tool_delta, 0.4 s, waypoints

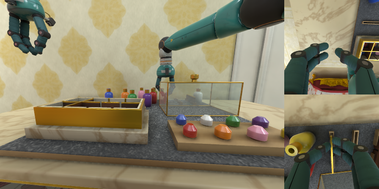R 123 65 504, 4 99 13, 100 -3 -7, 1, tips 0 -10 146, 12 9 147, -12 9 147. L -341 -102 315, 1 100 0, 100 -1 -10, 13, tips 0 16 146, 12 -14 147, -12 -14 147. Base. Head 5 8. Camera 919, 0 14 99, 100 0 0

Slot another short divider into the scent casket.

R504501472500500501499t500513494i500490496m500491496 L500500500i500500500m500500500 B500500500 E499500
